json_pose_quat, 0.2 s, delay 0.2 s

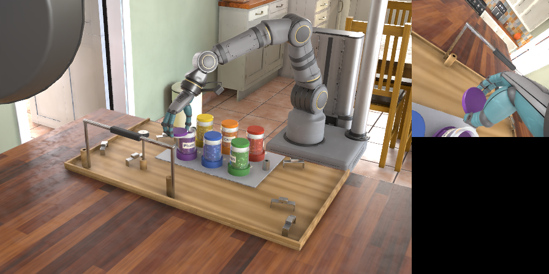R 511 -239 130, 0 0 -100, 94 -35 0, 47, tips 13 12 105, 21 72 105, 5 71 105. Base. Camera 1581 474 705, -78 -46 -42, -51 86 2
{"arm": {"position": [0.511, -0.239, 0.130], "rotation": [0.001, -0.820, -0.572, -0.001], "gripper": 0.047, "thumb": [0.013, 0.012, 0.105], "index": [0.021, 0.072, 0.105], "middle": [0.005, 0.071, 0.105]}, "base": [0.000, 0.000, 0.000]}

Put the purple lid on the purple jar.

{"arm": {"position": [0.451, -0.250, 0.127], "rotation": [0.003, -0.820, -0.572, 0.000], "gripper": 0.032, "thumb": [0.014, 0.030, 0.102], "index": [0.020, 0.064, 0.105], "middle": [0.005, 0.061, 0.103]}}
